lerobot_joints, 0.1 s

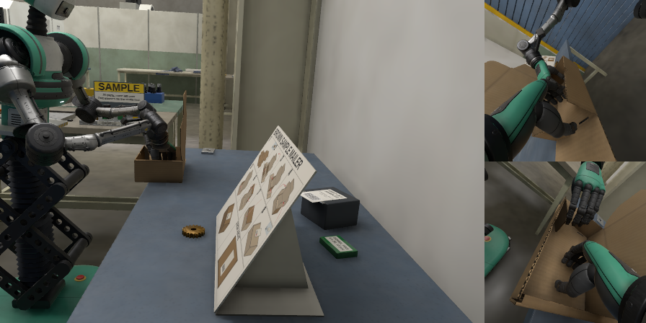R joints 35 29 -40 96 68 -75 -48, 450 -54 817, 1 0 -100, 8 100 0, 38, tips 15 19 124, 21 73 125, 4 72 125, -12 72 122, -27 74 109. L joints 6 40 -18 118 77 -57 -67, 407 95 848, 33 -26 -91, -5 95 -30, 55, tips 15 -12 124, 21 -82 125, 4 -82 125, -12 -82 122, -27 -84 109. Torso joints 269. Base. Camera 660 -1420 1232, 6 96 -26, 100 -5 6
{"right_j1.pos": 35.5, "right_j2.pos": 29.3, "right_j3.pos": -40.2, "right_j4.pos": 96.3, "right_j5.pos": 67.7, "right_j6.pos": -75.1, "right_j7.pos": -47.8, "right_grip.pos": 40, "right_thumb_x.pos": 15.0, "right_thumb_y.pos": 19.1, "right_thumb_z.pos": 124.5, "right_index_x.pos": 20.8, "right_index_y.pos": 72.7, "right_index_z.pos": 125.2, "right_middle_x.pos": 4.4, "right_middle_y.pos": 72.0, "right_middle_z.pos": 125.0, "right_ring_x.pos": -12.3, "right_ring_y.pos": 72.4, "right_ring_z.pos": 121.6, "right_little_x.pos": -27.1, "right_little_y.pos": 74.1, "right_little_z.pos": 109.3, "left_j1.pos": 5.6, "left_j2.pos": 40.5, "left_j3.pos": -18.2, "left_j4.pos": 118.2, "left_j5.pos": 76.9, "left_j6.pos": -56.5, "left_j7.pos": -67.0, "left_grip.pos": 58, "left_thumb_x.pos": 14.8, "left_thumb_y.pos": -11.7, "left_thumb_z.pos": 124.3, "left_index_x.pos": 21.1, "left_index_y.pos": -82.1, "left_index_z.pos": 125.3, "left_middle_x.pos": 4.2, "left_middle_y.pos": -81.8, "left_middle_z.pos": 125.0, "left_ring_x.pos": -12.4, "left_ring_y.pos": -82.4, "left_ring_z.pos": 121.8, "left_little_x.pos": -27.1, "left_little_y.pos": -84.1, "left_little_z.pos": 109.4, "t1.pos": 269.4, "forward.pos": 0.0, "left.pos": 0.0, "turn_left.pos": 0.0}

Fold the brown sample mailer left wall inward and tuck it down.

{"right_j1.pos": 35.1, "right_j2.pos": 29.0, "right_j3.pos": -40.9, "right_j4.pos": 95.0, "right_j5.pos": 67.0, "right_j6.pos": -74.5, "right_j7.pos": -48.6, "right_grip.pos": 43, "right_thumb_x.pos": 13.0, "right_thumb_y.pos": 21.0, "right_thumb_z.pos": 124.5, "right_index_x.pos": 22.0, "right_index_y.pos": 81.1, "right_index_z.pos": 126.8, "right_middle_x.pos": 4.4, "right_middle_y.pos": 71.9, "right_middle_z.pos": 125.1, "right_ring_x.pos": -12.3, "right_ring_y.pos": 72.4, "right_ring_z.pos": 121.6, "right_little_x.pos": -27.2, "right_little_y.pos": 74.6, "right_little_z.pos": 109.3, "left_j1.pos": 4.4, "left_j2.pos": 42.3, "left_j3.pos": -15.6, "left_j4.pos": 117.2, "left_j5.pos": 80.8, "left_j6.pos": -57.0, "left_j7.pos": -70.0, "left_grip.pos": 58, "left_thumb_x.pos": 14.8, "left_thumb_y.pos": -11.5, "left_thumb_z.pos": 124.3, "left_index_x.pos": 21.1, "left_index_y.pos": -81.8, "left_index_z.pos": 125.3, "left_middle_x.pos": 4.1, "left_middle_y.pos": -82.0, "left_middle_z.pos": 125.0, "left_ring_x.pos": -12.5, "left_ring_y.pos": -82.2, "left_ring_z.pos": 122.0, "left_little_x.pos": -28.1, "left_little_y.pos": -84.7, "left_little_z.pos": 109.7, "t1.pos": 268.7, "forward.pos": 0.0, "left.pos": 0.1, "turn_left.pos": 0.0}
